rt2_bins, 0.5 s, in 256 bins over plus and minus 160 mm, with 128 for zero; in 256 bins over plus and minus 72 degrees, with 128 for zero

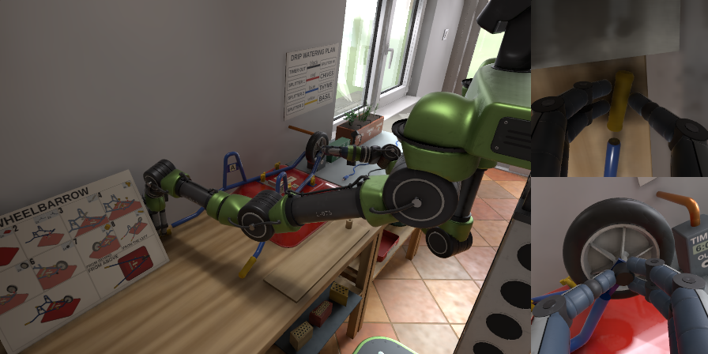R 574 -280 178, 98 -2 -20, -9 -94 -33, 10, tips 0 -12 143, 12 15 147, -12 15 147. L 807 360 31, -2 12 -99, 97 -23 -5, 17, tips 0 18 146, 12 -17 147, -12 -17 147. Base. Camera -49 811 730, 57 -67 -48, -76 -66 1

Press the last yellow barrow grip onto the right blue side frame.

0 128 128 128 128 128 128 254 128 128 128 128 128 128 128 128 128 128 128 120 134 127 127 205 128 130 128 128 127 128 128 127 128 128 128 128
